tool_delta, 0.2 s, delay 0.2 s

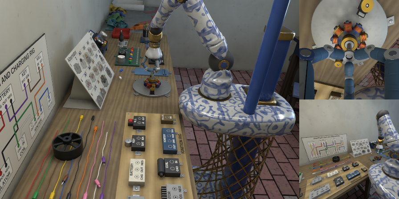R 52 637 1361, 0 100 0, 100 0 -10, 20, tips 0 -18 132, 16 9 132, -15 9 132. Base. Camera 743, 3 52 86, 100 -5 0

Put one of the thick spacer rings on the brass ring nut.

R500500510500500500485t500506496i493495495m508496495 B500500500
